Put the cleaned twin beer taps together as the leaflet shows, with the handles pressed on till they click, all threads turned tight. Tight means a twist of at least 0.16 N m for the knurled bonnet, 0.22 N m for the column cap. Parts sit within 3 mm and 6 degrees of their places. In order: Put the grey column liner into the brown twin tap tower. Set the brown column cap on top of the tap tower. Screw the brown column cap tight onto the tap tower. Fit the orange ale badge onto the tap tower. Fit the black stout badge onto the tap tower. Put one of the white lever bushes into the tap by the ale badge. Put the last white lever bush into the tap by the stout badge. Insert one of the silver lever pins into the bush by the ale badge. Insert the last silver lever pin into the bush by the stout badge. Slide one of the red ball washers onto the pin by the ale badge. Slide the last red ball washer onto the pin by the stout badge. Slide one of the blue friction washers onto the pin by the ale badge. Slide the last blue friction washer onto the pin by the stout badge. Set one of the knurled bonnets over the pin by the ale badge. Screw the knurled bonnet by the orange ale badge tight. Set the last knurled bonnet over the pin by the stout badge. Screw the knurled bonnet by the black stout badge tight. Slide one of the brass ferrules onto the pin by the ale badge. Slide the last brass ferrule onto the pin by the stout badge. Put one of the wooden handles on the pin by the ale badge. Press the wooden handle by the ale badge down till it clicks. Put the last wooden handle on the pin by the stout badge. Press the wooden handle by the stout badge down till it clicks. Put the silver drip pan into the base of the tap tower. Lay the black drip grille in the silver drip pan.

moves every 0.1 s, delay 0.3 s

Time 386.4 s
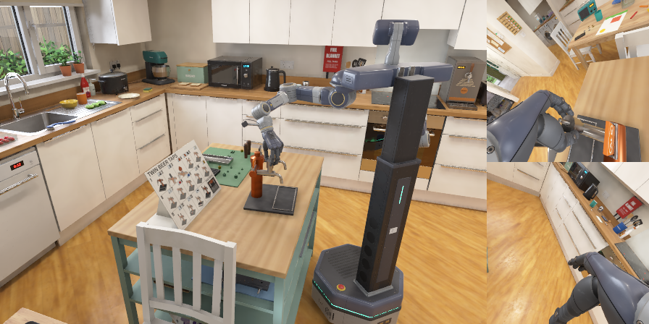C524 R737650750500600500464500593096t515488623i521606624m504606625r487607622l472604602e741657678 L530652596500600501468499595026t516475624i523435625m506434625r491459557l479460552e562593688

L501500499500533501500t499478494r500499499l500499499
L502500499500528501500e495460487
L502500499500525500500e494479488
L503501498500525500500e494512496
L502501498500531500500e492548499
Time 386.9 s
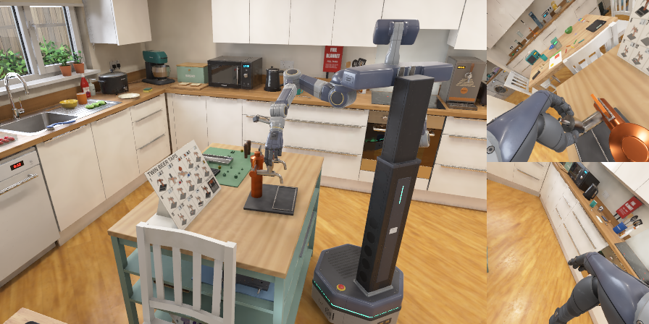C524 R737650750500600500464500593096t515488623i521606624m504606625r487607622l472604602e741657678 L530652596500600501534499594026t517475624i524435625m506434625r490458556l478459551e563573688

Re500500499 L501500499500538501500t498479494r500499500e487560492
L501500499501543501500
L501500498501546501500
L501500498501535501500
L501499498501516501500
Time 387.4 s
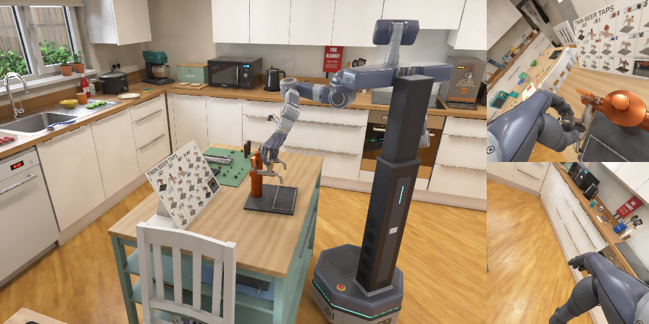C524 R737650750500600500464500593096t515488623i521606624m504606625r487607622l472604602e741657678 L530652596501600500583499555026t516475624i524435626m507434625r490457556l478458551e557591683

hold
hold
Lt497480494m499510496
Lt499490498i499505499m500505499
Lt501500500i500499500m501500500
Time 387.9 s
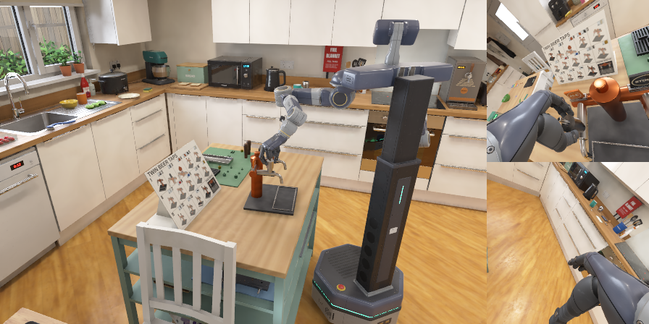C524 R737650750500600500464500593096t515488623i521606624m504606625r487607622l472604602e741657678 L530652596501600500597499526026t516475624i524435626m507434625r490457556l478458551e552596674

Lt500502500i500498500m500498500
Lt500503500i500497500m500497500
L501500498t499504500i500497500m500497500
Lt499506500i500492500m500493500r500501502l500501501
Lt499503500i500494500r500501504l500501503
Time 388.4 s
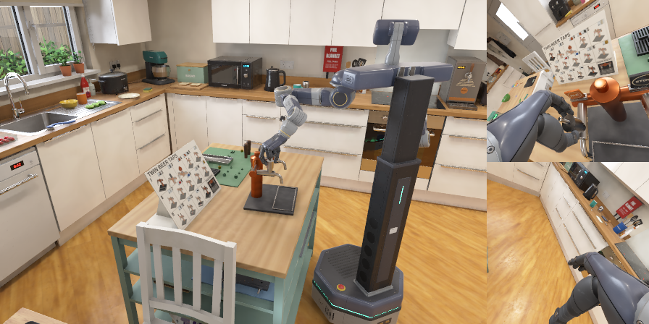C524 R737650750500600500464500593096t515488623i521606624m504606625r487607622l472604602e741657678 L530652596501600500597499526031t517478625i524432626m507432626r490457556l478458551e552596674

Lt499501500l501503504
Lr500501507l501501506
Ll500500504
Lr500501505l500500503
Ll500500502
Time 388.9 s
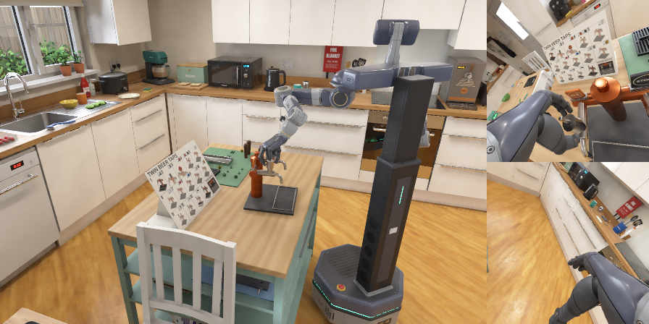C524 R737650750500600500464500593096t515488623i521606624m504606625r487607622l472604602e741657678 L531652596501600500597499526042t516482625i524425626m507425626r490459561l479461555e552596674

L501500500499488500500e508492513
L501500500499468500500
L501500500500457500500l500500501e527482538
L502500499500455500500e522461526
L502500499500459500500e514439510
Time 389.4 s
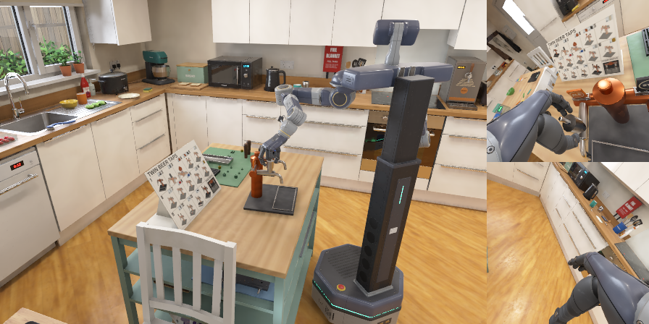C524 R737650749500600500464500593096t515488623i521606624m504606625r487607622l472604602e742657678 L530653596501600500588499547042t516481625i524425626m507425626r490460566l479461559e556593680

L500499499499468500500e509444499
L499498498499474500500
L499499499499476500500e506504506
L500500500500473499500
L501499499500468500500
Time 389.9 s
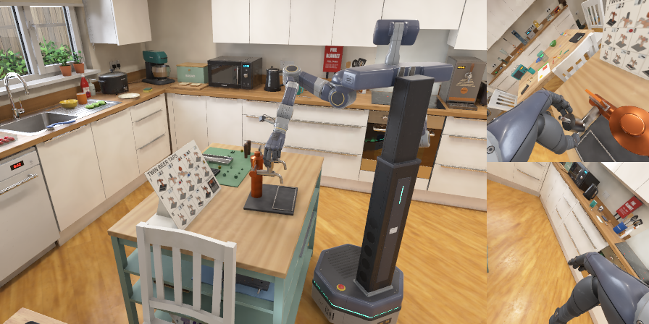C524 R737650749500600500464500593096t515488623i521606624m504606625r487607622l472604602e741657678 L531652596500600501538499593042t516481625i524425626m507425626r490460566l478461560e563571687

L501499498499466500500e500537504
L501500498500461500500
L501500498500455500500e483521482
L501500498500453500500
L501500499500453500500e474506468
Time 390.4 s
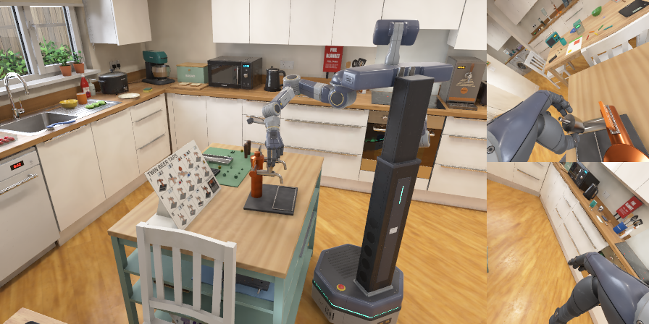C524 R737650750500600500464500593096t515488623i521606624m504606625r487607622l472604602e742657678 L531652596500600500478500597042t516481625i524425626m507425626r490460566l478461560e563588689

L501501499501453500500
L500499499501453501500e475496461
L501499500501452501500
L501500500501453501500e480492458
L501500499501469501500
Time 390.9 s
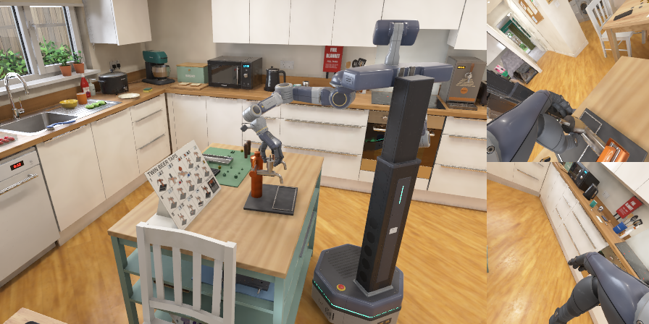C524 R737650750500600500464500593096t515488623i521606624m504606625r487607622l472604602e742657678 L531652596501600499410501543042t516481625i524425626m507425626r490460566l478461560e550592672

L500499499501488501500
hold
hold
hold
hold
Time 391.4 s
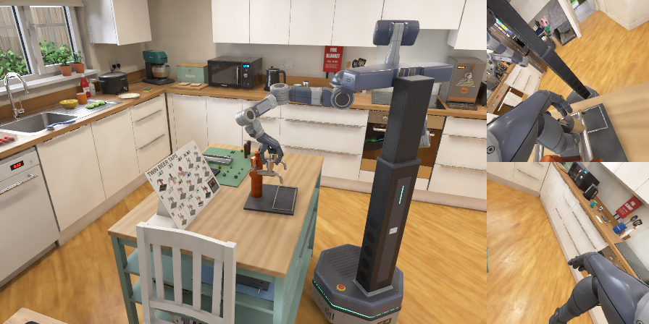C524 R737650749500600500464500593096t515488623i521606624m504606625r487607622l472604602e742657678 L531652596500600500400500498042t516481625i524425626m507425626r490460566l478461560e545590660

Lt499495500i500507500m500506500
hold
Lt500495500i500507500m500506500
Lt500495500i500507500m500506500
Lt500500499i500507500m500506500
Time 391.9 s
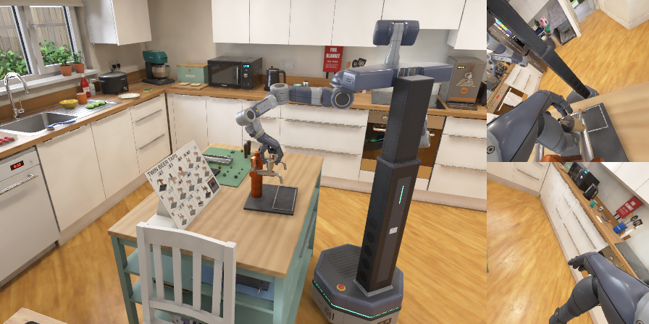C524 R737650749500600500464500593096t515488623i521606624m504606625r487607622l472604602e742657678 L531652596500600500400500498034t515478625i524430626m507429626r490460566l478461560e545589660

Lt500501500i500505500m500503500
Lt501492498i499504498m500503498l501500499
Lt501482496i499507497m499506497r500500497l501500497
Lt502475493i498510496m499509495
Lm499510496
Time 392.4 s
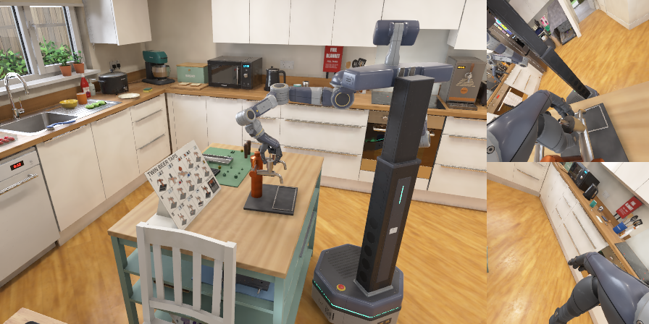C524 R737650750500600500464500593096t515488623i521606624m504606625r487607622l472604602e742657678 L531652596500600500400500498029t515478624i524436626m507433626r490460566l479461559e545589660

L501499500500508500500t502478494i498511497r500500497l500500498
L502499500500526500500l500500498e509503523
L502500499500541500500r499500497l501500498
L502500499500546500500r499500497l501499498e521506540
L501500499500547500500e524500540
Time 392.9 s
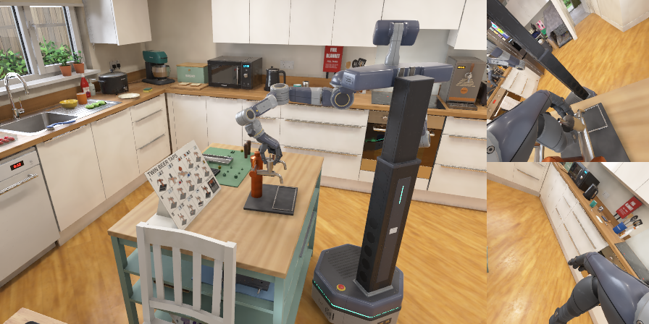C524 R737649749500600500464500593096t515488623i521606624m504606625r487607622l472604602e742657678 L531652596500600500401500516026t516475624i524435626m506434625r491460561l479461556e547590665

L501500499500548500500r500499497l500500498
L502500499500548500500t500478494l500500498e526497533
L501500499500547500500
L501500499500545500500e519479521
L502500499499541500500r500499499l500499499
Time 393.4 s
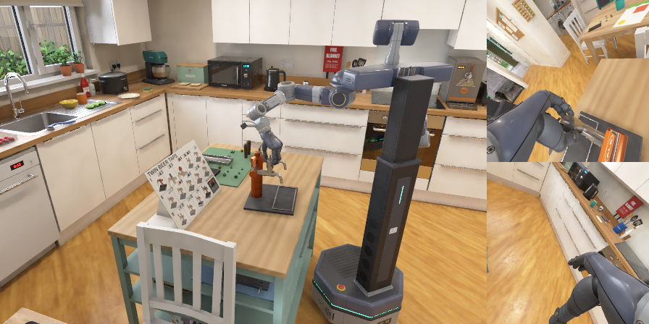C524 R737650750500600500464500593096t515488623i521606624m504606625r487607622l472604602e742657678 L530652596500600501451499587026t516475624i524435626m506434625r490459558l479460553e559590685

L501500499500538501500e503457498
L501500498500532501500e497445487
L502500498500526500500t499479494i498512496r499498499l500499500
L502500499500522500500e496473486
L502501498500521500500e495501495
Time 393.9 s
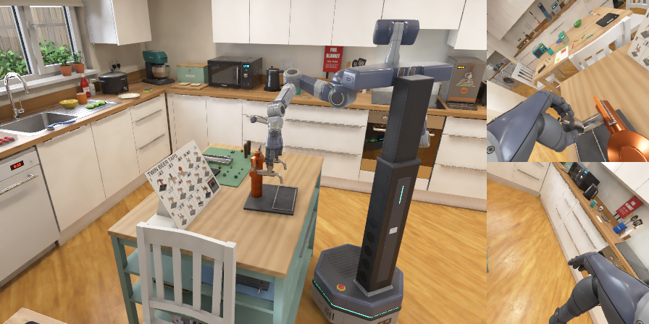C524 R737650750500600500464500593096t515488623i521606624m504606625r487607622l472604602e741657678 L530652596500600501524500597026t516475624i524435626m506434625r490458556l478459551e563571687

L503501498500524500500e494528505
L502500498500531500500e490552505
L501500499500538500500
L501500498500543501500
L501500498500544501500
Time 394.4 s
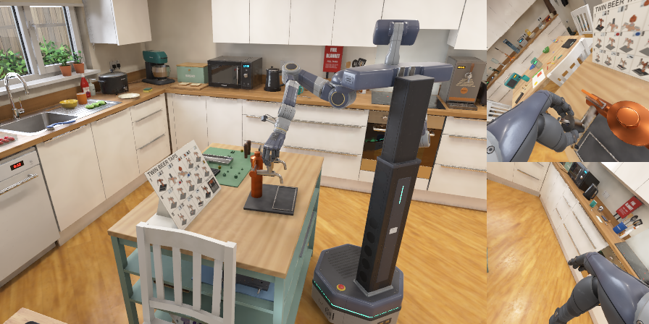C524 R737650750500600500464500593096t515488623i521606624m504606625r487607622l472604602e742657678 L530652596501600500566499575025t516475624i524435626m506434625r489457556l478458551e560576685

L501499498500530501500e482513473
Lt498479494m501509497
hold
hold
Lt499488497i499507498m500505498
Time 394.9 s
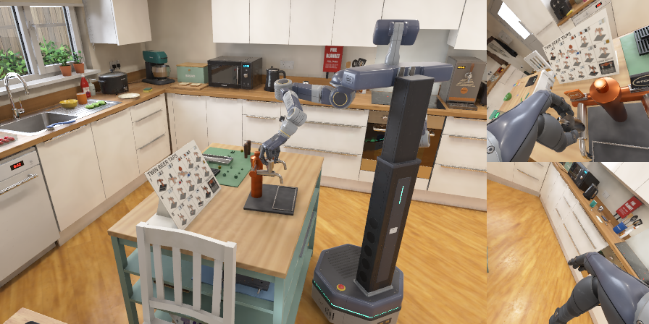C524 R737650749500600500464500593096t515488623i521606624m504606625r487607622l472604602e742657678 L530652596500600499597500526026t516475624i524435625m506434625r489457556l478458551e551587674

Lt501499500i500501500m499501500
Lt501501500i500499500m499499500
Lt501502500i500497500m499498500
L501500498t500503500i499496500m500496500
Lt499506500i499492500m500493500r500501502l500501501
Li499492500r500502504l501502503
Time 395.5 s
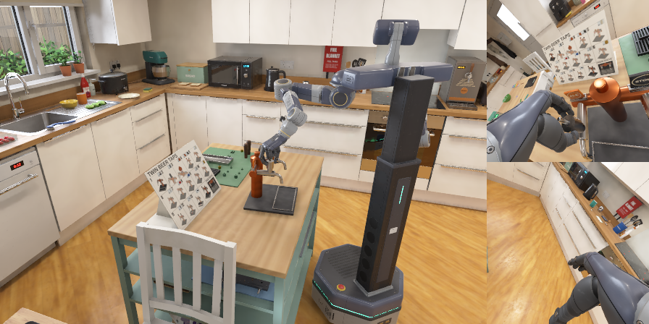C524 R737650750500600500464500593096t515488623i521606624m504606625r487607622l472604602e742657678 L530652596500600499597500526029t516477625i524434626m506432626r489457556l478458551e551587673

Lt499502500i500495500r501503505l501502506
Lr500501506l500500504
Lr500500504l500500503
Li500501500r500499503l500500502
Lr500500502
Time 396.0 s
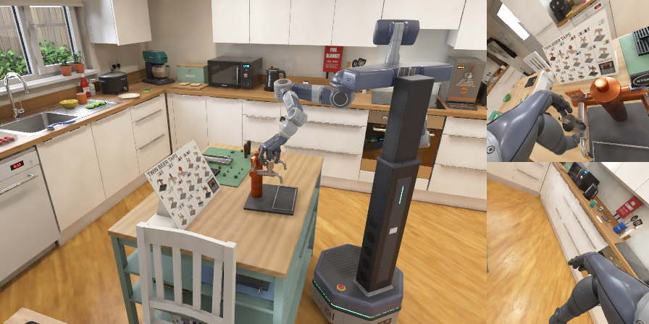C524 R737650750500600500464500593096t515488623i521606624m504606625r487607622l472604602e742657678 L530652596500600499596500526042t515482625i523425626m506425626r490459560l478460555e551587673

L501500499500492500500r500500502
L501500499501473500500l501500501e516489526
L501500499501460500500r500501501
L501499500500460500500r500501501e524477529
L502499499499463499500l500501501e519464517
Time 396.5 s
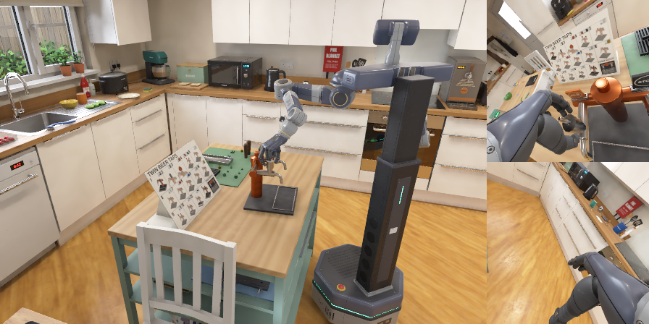C524 R737650749500600500464500593096t515488623i521606624m504606625r487607622l472604602e742657678 L530653595500600500593500537041t515482625i523425626m506425626r490459565l478460558e554585678

L501500498499468499500
L500499498499473500500
L499499499500475500500e507493505
L499500499500475500500
L500500499500471500500e505531513
